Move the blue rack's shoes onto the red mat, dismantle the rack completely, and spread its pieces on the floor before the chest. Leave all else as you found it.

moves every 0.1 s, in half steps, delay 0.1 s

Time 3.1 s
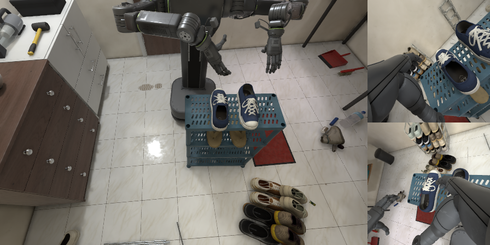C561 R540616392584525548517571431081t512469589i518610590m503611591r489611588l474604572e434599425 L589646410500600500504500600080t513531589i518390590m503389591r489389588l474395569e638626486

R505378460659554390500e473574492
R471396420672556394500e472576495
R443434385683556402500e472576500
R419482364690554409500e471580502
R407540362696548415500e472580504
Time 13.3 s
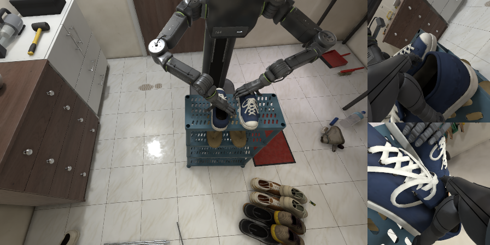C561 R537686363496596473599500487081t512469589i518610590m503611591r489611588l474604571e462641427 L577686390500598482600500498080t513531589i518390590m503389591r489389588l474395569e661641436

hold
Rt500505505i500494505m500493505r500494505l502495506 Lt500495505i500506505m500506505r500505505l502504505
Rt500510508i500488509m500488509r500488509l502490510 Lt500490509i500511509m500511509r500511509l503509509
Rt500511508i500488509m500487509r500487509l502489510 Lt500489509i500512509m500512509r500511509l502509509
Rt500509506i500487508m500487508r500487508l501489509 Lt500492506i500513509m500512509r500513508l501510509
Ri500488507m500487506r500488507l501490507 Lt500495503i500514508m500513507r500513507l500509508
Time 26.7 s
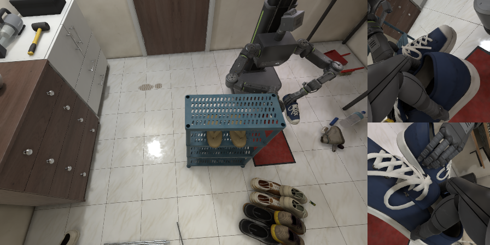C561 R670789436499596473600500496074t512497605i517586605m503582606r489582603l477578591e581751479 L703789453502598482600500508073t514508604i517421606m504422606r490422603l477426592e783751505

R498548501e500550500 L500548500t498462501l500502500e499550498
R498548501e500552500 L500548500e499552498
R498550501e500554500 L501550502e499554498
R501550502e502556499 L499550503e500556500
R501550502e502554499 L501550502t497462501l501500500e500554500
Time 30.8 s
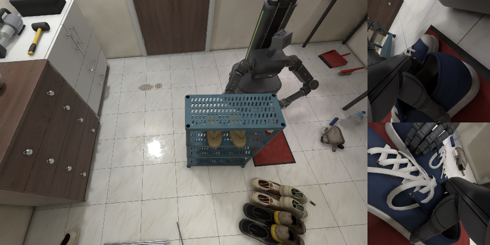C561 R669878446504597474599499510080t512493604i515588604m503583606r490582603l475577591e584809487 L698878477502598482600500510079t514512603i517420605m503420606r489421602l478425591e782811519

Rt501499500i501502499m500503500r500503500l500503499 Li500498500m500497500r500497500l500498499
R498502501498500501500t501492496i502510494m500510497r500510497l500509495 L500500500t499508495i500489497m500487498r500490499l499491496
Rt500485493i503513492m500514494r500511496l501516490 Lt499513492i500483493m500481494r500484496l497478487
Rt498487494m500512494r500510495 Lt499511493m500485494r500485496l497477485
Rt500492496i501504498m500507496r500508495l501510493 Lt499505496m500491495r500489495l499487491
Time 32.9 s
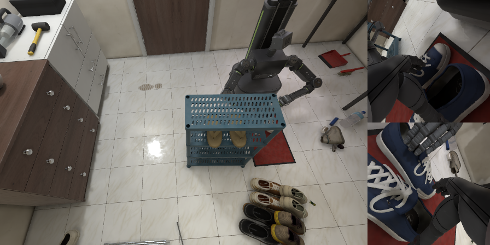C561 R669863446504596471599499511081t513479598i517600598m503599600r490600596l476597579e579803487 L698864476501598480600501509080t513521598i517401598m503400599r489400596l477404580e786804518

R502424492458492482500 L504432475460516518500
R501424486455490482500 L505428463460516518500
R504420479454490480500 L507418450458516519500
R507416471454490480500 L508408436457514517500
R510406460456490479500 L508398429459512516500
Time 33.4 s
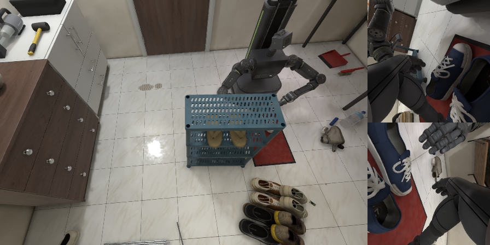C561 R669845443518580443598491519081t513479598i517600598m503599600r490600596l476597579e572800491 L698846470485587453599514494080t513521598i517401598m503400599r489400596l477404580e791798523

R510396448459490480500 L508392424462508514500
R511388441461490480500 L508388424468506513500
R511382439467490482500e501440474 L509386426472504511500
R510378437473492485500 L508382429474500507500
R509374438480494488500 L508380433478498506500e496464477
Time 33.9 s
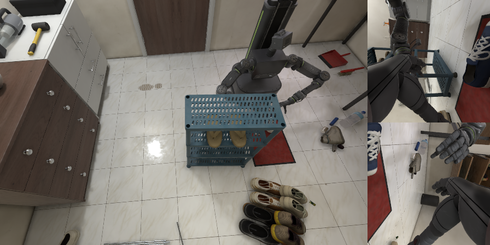C561 R672825433532559426595485529081t513479598i517600598m503599600r490600596l476597579e570794490 L699826455473572435596521484080t513521598i517401598m503400599r489400596l477404580e793789520

R505370444 L510376440481496504500e495456475
R502364455496500497500 L509372447486494499500e491456471
R497360470504504503500 L509368454489492497500e492452473
R489358485508508507500 L509364463493490495500
R485356502515512510500 L508362470495488491500
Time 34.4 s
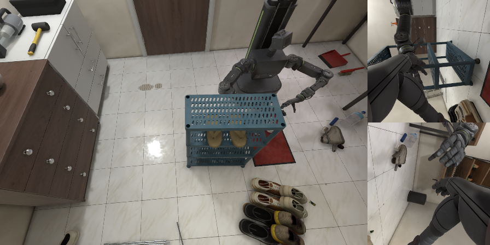C561 R673794420537549421593482533081t513479598i517600598m503599600r490600596l476597579e572777484 L702797440474561425596521483080t513521598i517401598m503400599r489400596l477404580e792781515

R481358520519518513500e505412502 L509360479499486487500
R476360534519524514500 L508358486503484485500
R471364546519528517500 L509356492506482483500
R469368554516532521500 L508356498510480481500e462404469
R470372561515534523500 L508356502512476477500e454394471
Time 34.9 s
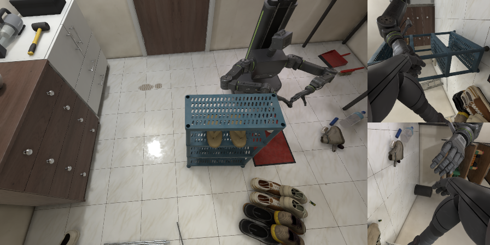C561 R668765424521562424598488518081t513479598i517599598m503599600r490600596l476597579e573759484 L704767435487563423599512493080t513521598i517401598m503400599r489400596l477404580e787766508

R475396553512530521500 L506380506512480480500e456408479
R485436534508520514500 L503426505
hold
hold
R499498503 L499496503500498500500
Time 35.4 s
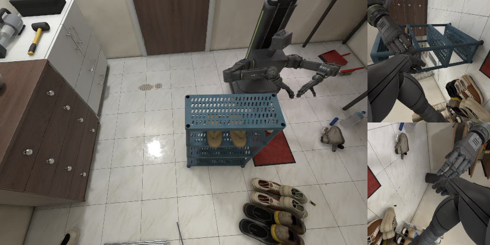C561 R663747433500569428600499500081t513479598i517599598m503599600r490600596l476597579e577744487 L706747436503569428600500504080t513521598i517401598m503400599r489400596l477404580e780751504

L499498503
hold
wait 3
L502500499
R502500499 L501500497
hold
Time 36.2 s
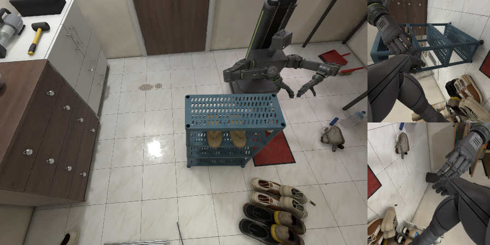C561 R663746433499569428600500499081t513479598i517599598m503599600r490600596l476597579e577744487 L706746436504569428600500505080t513521598i517401598m503400599r489400596l477404580e780750504

hold
hold
hold
B500496500
B500488500
B499479499
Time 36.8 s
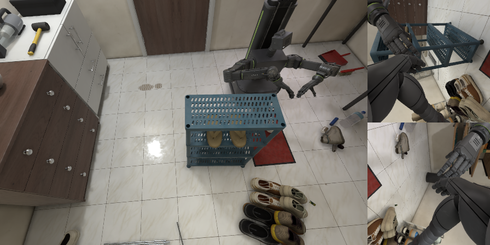C561 R663746433499569428600500499081t513479598i517599598m503599600r490600596l476597579e576744487 L705746435504569428600500505080t513521598i517401598m503400599r489400596l477404580e779750504

B499471498
B499463498
B499456498
B499450498
B498445498
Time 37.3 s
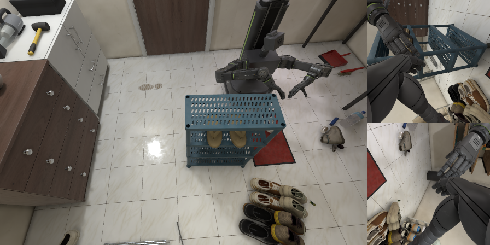C561 R647747432499569428600500499081t513479598i517599598m503599600r490600596l476597579e559744486 L690746434503569428600500505080t513521598i517401598m503400599r489400596l477404580e761750502

B498440498
B498436497
B498433497
B498431497
B498431497
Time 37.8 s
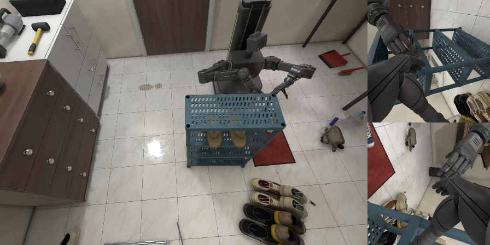C561 R614747430498569428600500498081t513479598i517599598m503599600r490600596l476597579e524744485 L656746432503569428600500504080t513521598i517401598m503400599r489400596l477404580e727750498

B498432497
L501498502 B498433497
B498435497
B498439498
B499444498
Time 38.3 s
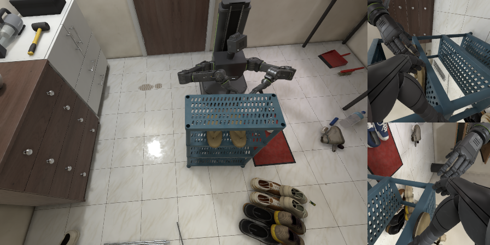C561 R571747428498569428600500497081t513479598i517599598m503599600r490600596l476597579e486744484 L613746429502569428600500503080t513521598i517401598m503400599r489400596l477404580e689750495

B499450498
B499456498
B499463498
B499471499
B499479499
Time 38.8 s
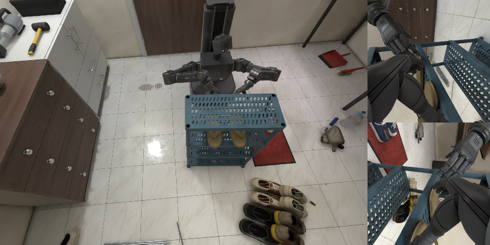C561 R543747426497569428600500496081t513479598i517599598m503599600r490600596l476597579e459744483 L586746427501569428600500502080t513521598i517401598m503400599r489400596l477404580e662750493

B500487499
hold
hold
hold
hold
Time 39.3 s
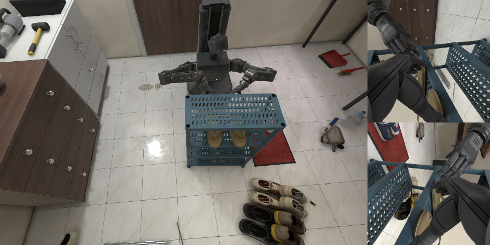C561 R537747426497569428600500496081t513479598i517599598m503599600r490600596l476597579e453744483 L579746427501569428600500502080t513521598i517401598m503400599r489400596l477404580e656750492

R500498496 L500498496
R502500467 L498500467
R505500435500498500500 L492500433
R507498411500496500500 L490498409
R507494402 L490494400
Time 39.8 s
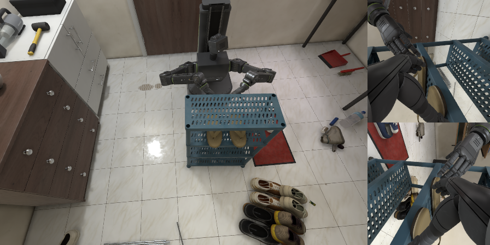C561 R537747419497570428600500496081t513479598i517599598m503599600r490600596l476597579e455745481 L579746420501569428600500501080t513521598i517401598m503400599r489400596l477404580e653751490

R508492399497496499500 L489494398497502499500
R506496400e555504467 L489496398e432494456
R505510410497498499500 L492512408
R502526426497498499500 L494526423
R502536442 L497536442
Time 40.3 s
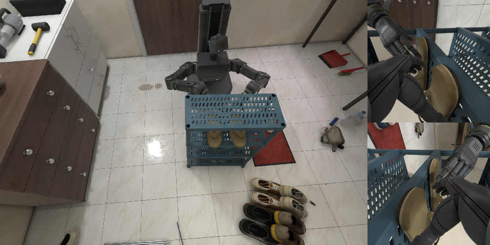C561 R539747399499570428600500499081t513479598i517599598m503599600r490600596l476597579e466746473 L577747399500570428600500500080t513521598i517401598m503400599r489400596l477404580e640750480

R500538459 L499538457
R501526477 L500526475
R501512490498500501500
hold
hold
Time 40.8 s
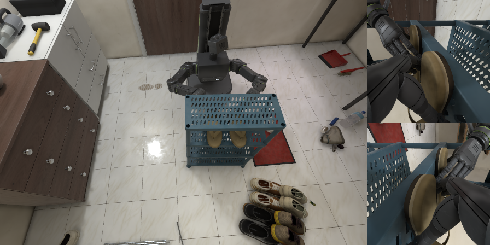C561 R539753392500569428600500499081t513479598i517599598m503599600r490600596l476597579e469750470 L577753392500569428600500501080t513521598i517401598m503400599r489400596l477404580e635753477

hold
hold
hold
L499498503
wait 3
Rt500506503i500494504m500494504r500494504l500495504 Lt500494503i500506504m500506504r500505503l500511508
Rt500512506i500489507m500488506r500489506l500490507 Lt500488506i500511506m500511506r500511506l500515510
Ri500487507m500487505r500487505l500490507 Li500512506m500512505r500511505l500515509
Ri500486504m500487502r500487503l500491506 Li500513504m500513503r500511503l500509505
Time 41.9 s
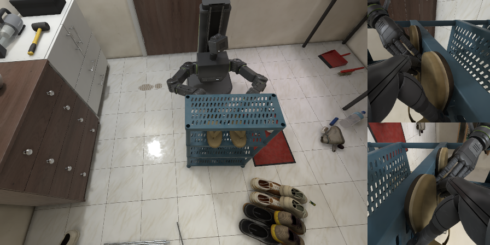C561 R539753392500569428600500499081t513486602i517593602m503592604r490593600l477589585e469750470 L577753392500569427600500501080t513514602i517407602m503407604r489407600l477415587e635753477

R498500501t500502500i500499500m500489500r500490501l500491504 Lt500498501i501500500m500511501r500510501l500509503
Rt501505502i500499501m500500501r500496500l500499501 Lm500512501r500513501l500503501
Rt501521505i500496502m500497501 Lt501482505i500504502m500503501r500501500l500495498
Rt501535504i500484504m500492501 Lt502465505i499516504m500506501
Rt502546501i500474505m500487500 Lt502452502i499524504m500510500r500495500
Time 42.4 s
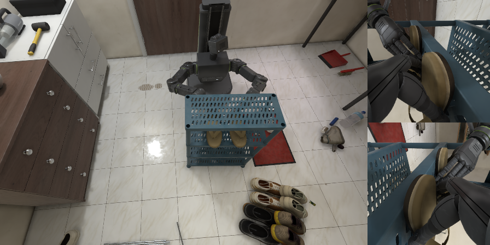C561 R539753392500569428600500499081t512489603i517593603m503587605r490583602l476583589e469750470 L577752392500569427600500500080t512513602i518408603m503414605r489420602l477422591e635753477

Rt502543501m500486500 Lm500513500
R503492501t503542500i500474505m500482500r500498500l500498501 L498492501i500522504m500515500
R503476505 L498476505t504462500m500517500
R498458522t504543500 L498456524i500522504
R492440551497498499500 L499440556498498501500
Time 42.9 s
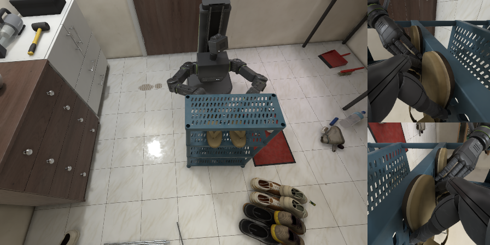C561 R539752392499569428600500499081t512492604i517590604m504586606r490582602l476582589e469749470 L577752392501569428600500501080t512506604i517411603m503413605r489416602l477417588e635753477

R483444585e454474533 L499446588e546474534
R478464611500496500500e431484545 L500466615t499462500e569482546
R474486629e419494552 L501488632500498500500
R473502636e418502555 L501502641
R473510639500498500500e422508557 L501508644503498501500
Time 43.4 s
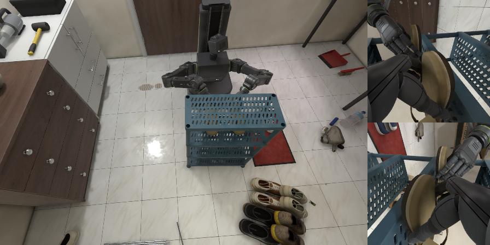C561 R535743412501569427600500501081t513492604i517590604m504585606r490581602l476581589e459745477 L576743413502568427600500502080t514506604i517411603m504413605r489416602l477417588e645748484

R473512639500496500500e428508559 L501512644503498501500
R472512637e433510560 L502512643503498501500
R471508640t500543500m499484499e440508561 L503510645
R471506640503496501500e447506562 L503506645503498501500t499463500i501524504
R473502639e452504561 L501502644
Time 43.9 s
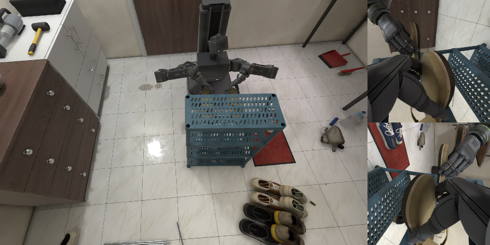C561 R530745438502568427600500502081t513492604i517590604m504585606r490581602l476581589e444747490 L577745440503568427600500504080t513506604i517411604m504413605r489416602l477417588e659748497

R477500614 L500500619502498499500
R486500572 L500502573
hold
L501500511
hold
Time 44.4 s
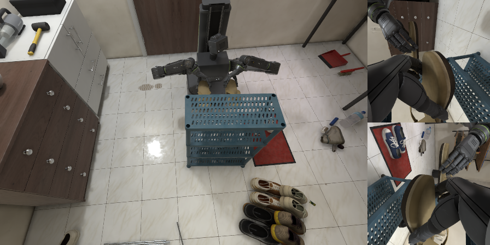C561 R526745459503569427600500504081t513492604i517590604m504585606r490581602l476581589e437747500 L577745461504569427600500505080t513506604i518412604m504413605r489416602l477417588e664746505

hold
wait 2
B500502500
B500508500
B500516501
R503498501 B501525501
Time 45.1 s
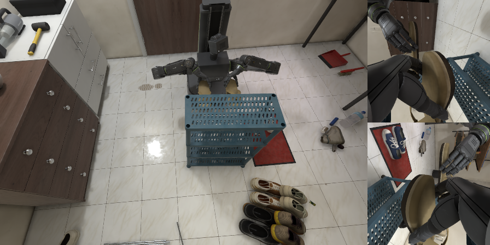C561 R526746459503569428600500504081t513492604i517590604m504585606r490581602l476581589e438747500 L578745462504569428600500505080t512506604i518412604m504413605r489416602l477417588e665745505

B501533501
B501540501
Rt499543501i500473505 B501547502
B501554502
B501559503
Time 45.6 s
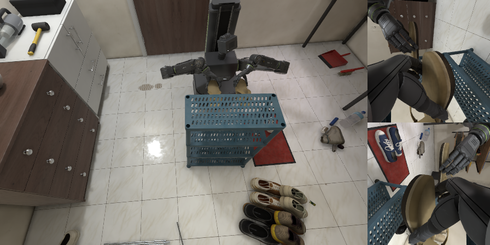C561 R547746459503569428600500505081t513491604i517590604m504585606r490581602l476581589e458747500 L598745463504569428600500506080t512506604i518412604m504413605r489416602l477417588e685745506

B502562503
Rt502545501i500475504m500487500 Lt500464501 B502565502
B502568502
B501570503
B501570503
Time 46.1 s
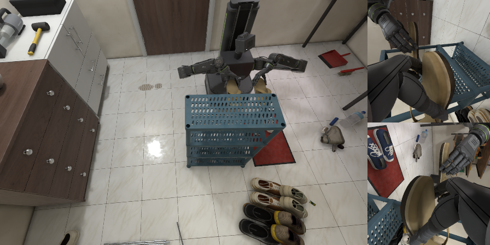C561 R578746461504569428600500505081t510489603i518589604m504584606r490581602l476581589e493747501 L630745464505569428600500506080t512507604i518412604m504413605r489416602l477417588e720745509

Rt504545501i499475504 B502568503
B502565503
B501562502
B501558502
L498498501 B501553502
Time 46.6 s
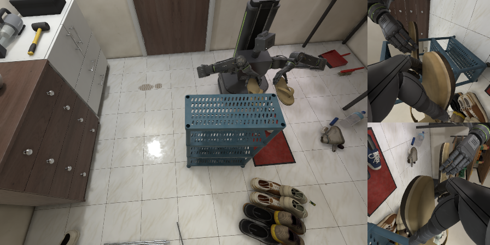C561 R621746463505569428600500506081t512489603i518589604m504583606r490581602l476581589e531747502 L672745467505569428600500508080t512508604i518413604m504414605r489416602l477417588e758745513

Rt504546501 B501547502
B501541502
B501533501
B501525501
B501516501
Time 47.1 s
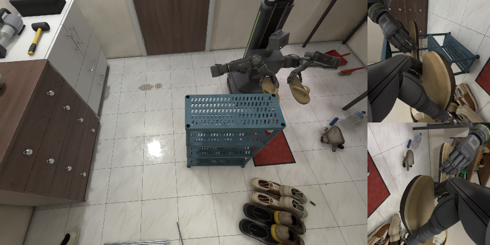C561 R646745465505569428600500507081t513489603i518589604m504583606r490581602l476581589e556747503 L697745469506569428600500508080t512508604i518413604m504414605r489416602l477417588e783745515

Lt501463501i499522503 B500508500
hold
hold
hold
hold
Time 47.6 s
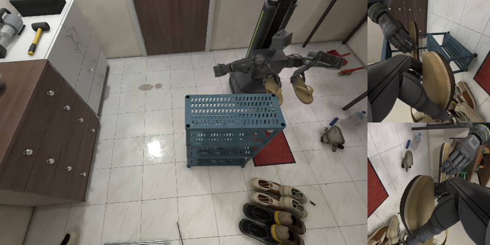C561 R650746465505569428600500507081t514489603i518589604m504583606r490581602l476581589e560747503 L702745470506569428600500508080t513508604i517414604m504414605r489416602l477417588e787745516

R512532473509496500500 L494538478494502494500
R526566444517492497500 L489576451490504487500
R537596422521490497500t501546501i499476504 L485608433487504482500
R539604418521490497500 L485614428486506483500
R537606419520490498500 L486618430486506483500
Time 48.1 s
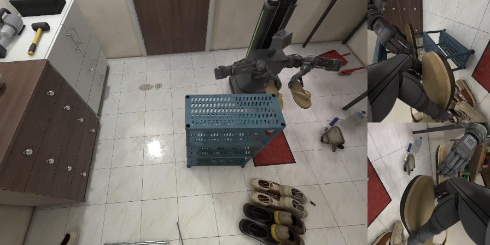C561 R654755458508575434599498511081t514489603i518589604m504583606r490581602l476581589e562751499 L700755463509566425600495507080t513508604i517414604m504414605r489416602l477417588e786749512

R536608420518492499500e527540455 L487620432487506485500e490550466
R532612422515492498500e528538459 L490620432488504486500
R531614425512494498500 L491620431489504488500
R528618427511494499500 L494622432491504489500
R525618431508496498500 L496624436492504491500
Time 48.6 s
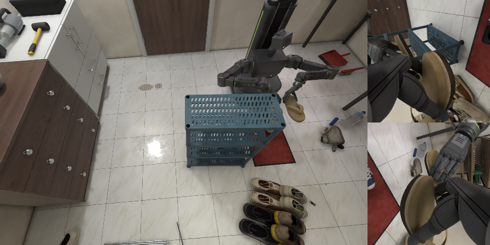C561 R661778441513583446599495517081t513489603i517589604m504583606r490581602l476581589e568760489 L698780447513558420599484505080t513508604i517414604m504414605r489416602l477417588e784760505

R522622433506496499500 L499624436493502492500t501464501i500521503m499516500
R519624436504498500500 L502626439493502492500
R517626440e534556471 L506626442e481564483
R514626444502500499500e535556476 L509626442495502496500e484566488
R512628448t500546501i501476504e534558479 L511626446e483562491
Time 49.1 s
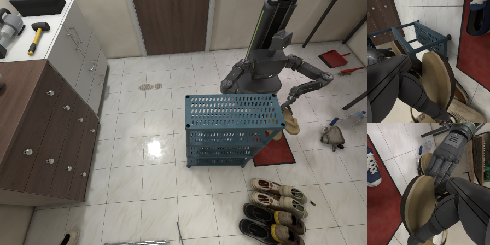C561 R666805427515586452598494519081t513489603i517589604m504583606r490581602l476581589e575772481 L698807433515554417598479504080t513508604i517414604m503414606r489416602l477417588e781775500

R508630449497500499500 L514628447497500499500
R506632453 L517630449
R504632454493502499500 L521630452499498503500t499465501i501521503
R503634460491504500500 L523630455503498505500
R500634463488504502500e540574498 L527628458504498507500
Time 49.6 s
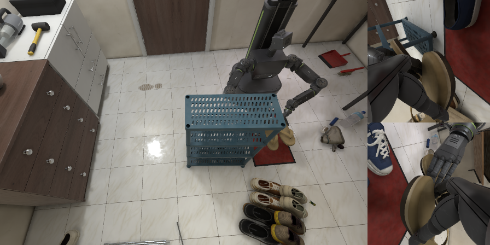C561 R668833416515586451598493519081t511489603i518589604m504583606r490581602l476581589e583785477 L701834421516553417598478504080t513508604i517414604m503414606r489416602l477417588e776788498

R498636467485504502500e540572503 L529628461506496510500
R496636468482506501500e544574505 L531630462507496512500
R493638472478508501500t503546501m498488499 L532630466510494517500
R493636476471510502500 L532628471514492522500
R494622485468510504500 L527614478516492525500
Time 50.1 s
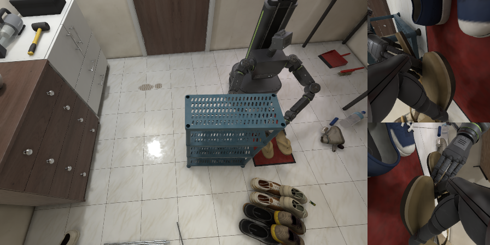C561 R668862408513581443599495516081t511489603i519589604m504583606r490581602l476581589e592801478 L706863412513559421599486506080t512508604i518414604m504414606r489416602l477417588e769801497

R495606491468510504500 L521596484516492525500
R497584495474508503500 L513576490512494516500
R499566498t504546501i499476504m499488500 L507558496505496509500
R498540501 L503536498
R499520503
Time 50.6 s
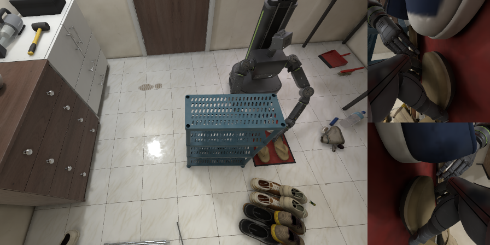C561 R667884405508570429599500511081t512489603i518589604m503583606r490581602l476581589e601818485 L710884410507569428600500510080t512508604i518414604m504415606r489416602l477417588e758805492

Lt503464502i499520503
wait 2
Rt505535504i501482504m500491500 L502506499t503473503i500515503m499512501
R498506501t502511503i500494502m500497500 Lt501491502i500505501m500504500
Rt500499500i500501500m500501500r500501500 L502504499t500501500i501500500m500499500
R498504501i500502499m500502500r500502500l500501499 Li500499500m500499500r500498500l500499499
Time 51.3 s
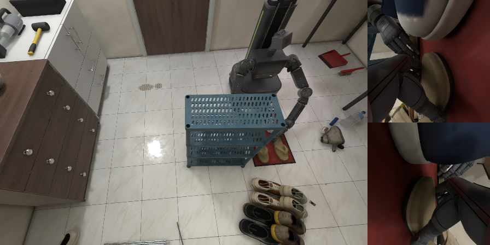C561 R667885405507569428600500510081t509487602i516590604m503584606r490581602l476581589e602820486 L710885410507569428599500510080t509509603i517413604m503414605r489416602l477417588e757807492

R498502501500500500500t502499500i501502499m500502500r500503500l500502499 L502502499500500500500t501501500i501498500m500498500r500497500l500498499
Rt502500500i501502499m500502500r500503500l500503499 Lt502499500m500498500r500496500l500497498
Rt503497499i502508496m500507498r500507500l500506497 Lt502502500i501496499m500494498r500494499l499493496
Rt505495497i503510494m501509497r500513497l500508495 Lt504507497i501493497m500491496r500491497l499490494
Rt507496497i504511492m501508496r500511497 Lt504507497i501494497m501493497
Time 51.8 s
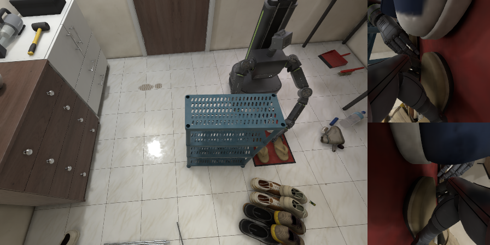C561 R667886405507569428600500510081t508483600i515594602m502589605r490587602l476585587e602820486 L710886409507569428599500510080t509513602i517407602m503409605r489411602l477414587e757807492

Rt506498498i504510492l500506496 Lt504504497i501497497m501497498
Rt506500499i502503496l500503498 Lt501499500i500500499r500498499
Rt505500499i500496502m500501500 Lt501498501i500501501
Rt503502500i499492506l500503498 Lt500498501i499502501
Rt500503502i499493505 Lt499499500
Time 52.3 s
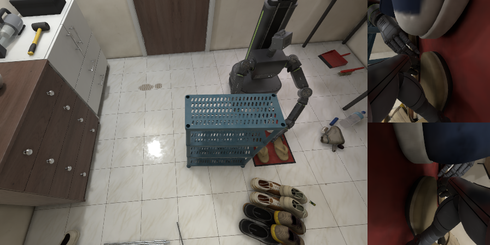C561 R666886405507569428600500510081t515479597i519601597m503595602r489596599l477590584e602820486 L710886409507569428599500510080t513517600i518403600m504405602r489404599l476407582e757807492

Rt498504503l499503498
Rt499502502
Rt499501501
Rt498501500
hold
R500496500 L500496500
R502490499 L501490502
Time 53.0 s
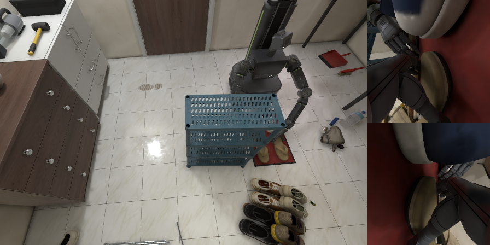C561 R667886405507569428600500510081t513484600i518596600m503596602r489596599l476593582e602820486 L710886409507569428599500510080t513516600i517405601m504405602r489404599l476407582e757807492

R502460499e477462479 L501462502
R503426501503498501500e460424461 L501434502501498502500
R499396507514494504500e453390449 L498424501502490512500
R498380513528492509500 L499432503506480522500
R498376524541494511500 L499442507508472530500
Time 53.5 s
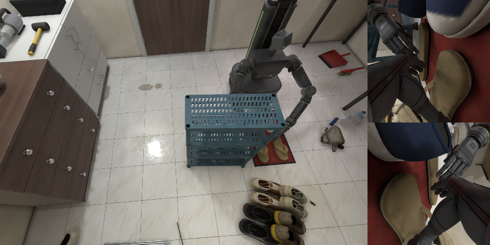C561 R667874405508571430599501512081t513484600i518596601m503596602r490596599l476593582e597809480 L710876410507570429599503513080t513516600i517405601m504405602r489404599l476407582e762802493

R502376536546498513500 L503446510508470535500
R509380548547504510500 L504448516506470536500
R517384555546510509500 L506448519507470537500
R525388557546518504500e495422487 L509448525507470537500
R532390558544522501500e500428488 L511448528509470536500
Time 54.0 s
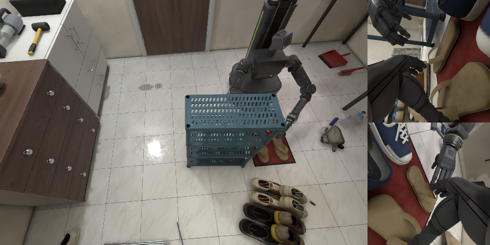C561 R668849414501590456599504511081t512484600i518596600m503596602r490596599l476594582e591788474 L711865413504576435590526535080t513516600i517405601m504404602r489404599l476407582e770811504

R540390555541528495500e504432491 L513448532509472536500
R545390552536530491500e505440493 L513448536512472537500
R550388548533532486500e508444493 L515446540512472537500e511528540
R552390544531534485500 L518444545513474536500e517532559
R555388540527534483500 L519438547518474536500e517522555
